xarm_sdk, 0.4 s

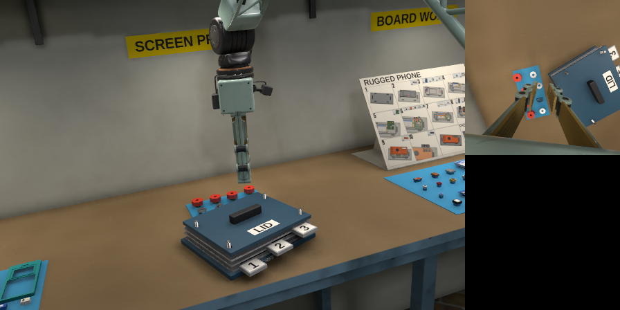R 122 -823 907, 0 2 -100, 37 93 2, 31. Base. Camera 442 105 1277, -29 -91 -31, -94 33 -9
arm.set_servo_cartesian([122.3, -823.2, 906.5, 178.7, -0.3, 158.3])
arm.set_gripper_position(152)
base.move(0.0, 0.0, 0.0)

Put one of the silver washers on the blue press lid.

arm.set_servo_cartesian([119.3, -831.4, 863.7, 180.0, -0.2, 156.4])
base.move(0.0, -0.1, 0.0)
